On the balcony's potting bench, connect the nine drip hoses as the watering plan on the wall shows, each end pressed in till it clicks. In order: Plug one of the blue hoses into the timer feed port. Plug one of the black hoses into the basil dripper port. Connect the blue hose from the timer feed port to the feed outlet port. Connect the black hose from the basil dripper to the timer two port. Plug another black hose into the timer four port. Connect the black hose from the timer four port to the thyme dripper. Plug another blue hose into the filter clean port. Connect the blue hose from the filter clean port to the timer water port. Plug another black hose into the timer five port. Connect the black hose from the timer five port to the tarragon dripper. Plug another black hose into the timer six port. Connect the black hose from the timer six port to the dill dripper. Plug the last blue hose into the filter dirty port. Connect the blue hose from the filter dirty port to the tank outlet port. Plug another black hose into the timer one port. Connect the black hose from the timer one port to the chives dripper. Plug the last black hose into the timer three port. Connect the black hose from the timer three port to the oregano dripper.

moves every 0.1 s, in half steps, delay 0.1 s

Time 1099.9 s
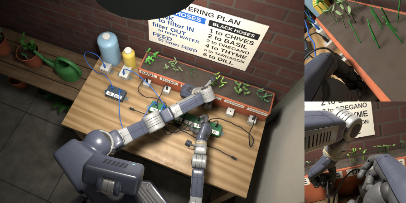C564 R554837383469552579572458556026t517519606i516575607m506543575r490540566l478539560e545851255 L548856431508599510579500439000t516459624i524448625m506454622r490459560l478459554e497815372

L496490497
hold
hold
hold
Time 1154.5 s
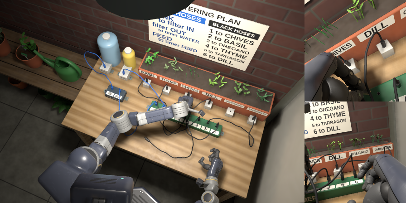C564 R565847341469552579572458555026t516518606i517575608m506544574r490540566l479539559e506861240 L546845401509599493470496405000t514462625i524453625m506447625r490458560l479459554e458818374

L509526493e507502497
L505514495
L500504498
hold
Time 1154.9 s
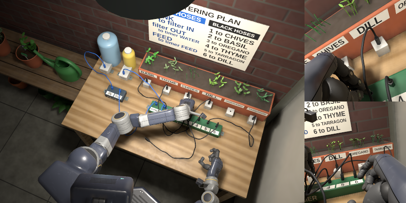C564 R565847341469552579572458555026t516518606i517575608m506544574r490540566l479539559e506861240 L548851400509599493470496405000t514462625i524453625m506447625r490458560l479459554e458819373

hold
hold
hold
hold
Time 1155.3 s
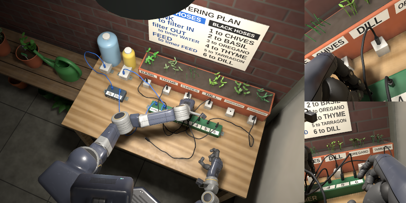C564 R565847341469552579572458555026t516518606i517575608m506544574r490540566l479539559e506861240 L548851400509599493470496405000t514462625i524453625m506447625r490458560l479459554e458819373

hold
hold
hold
hold
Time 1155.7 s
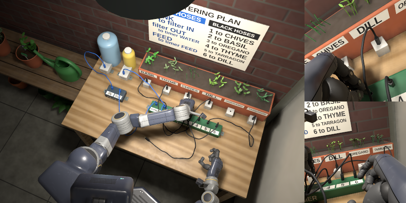C564 R565847341469552579572458555026t516518606i517575608m506544574r490540566l479539559e506861240 L548851400509599493470496405000t514462625i524453625m506447625r490458560l479459554e458819373

hold
hold
hold
hold
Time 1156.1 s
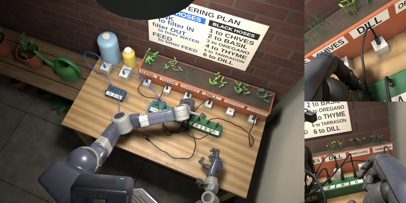C564 R565847341469552579572458555026t516518606i517575608m506544574r490540566l479539559e506861240 L548851400509599493470496405000t514462625i524453625m506447625r490458560l479459554e458819373

hold
hold
hold
R502502498502498500500
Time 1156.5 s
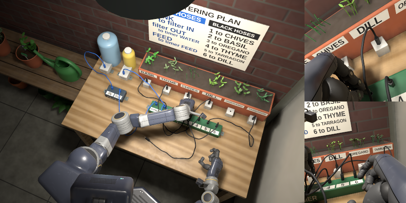C564 R565847341469552579572458555026t516518606i517575608m506544574r490540566l479539559e506861240 L548851400509599493470496405000t514462625i524453625m506447625r490458560l479459554e458819373

R520516501502492500500
R540530504500484500500
R554540506500478500500
R558542507500478500500
